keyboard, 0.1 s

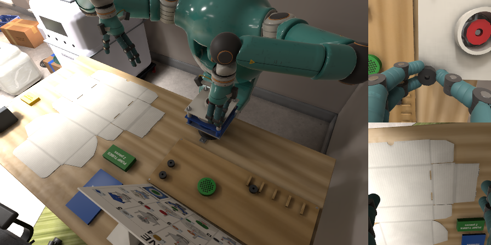R -262 448 709, 0 100 -1, 83 0 -56, 126, tips 0 -75 146, 12 74 147, -12 74 147. L 75 518 449, 0 100 0, 57 0 82, 14, tips 0 15 145, 12 -15 146, -12 -16 146. Base. Camera 1406, -5 77 64, 100 7 0

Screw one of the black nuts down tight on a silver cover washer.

L> d1 s1 e12 x13 thumb 0 -1 -1 index 0 1 -1 middle 0 1 -1
